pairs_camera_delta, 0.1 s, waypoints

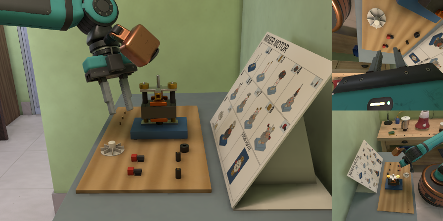R -104 -8 760, 26 97 -4, 85 -21 48, 31. Camera 379, -3 -94 -34

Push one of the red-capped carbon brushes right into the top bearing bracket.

position x=-6 y=+26 z=-18 rotation rx=-5.3 ry=-12.6 rz=-9.1
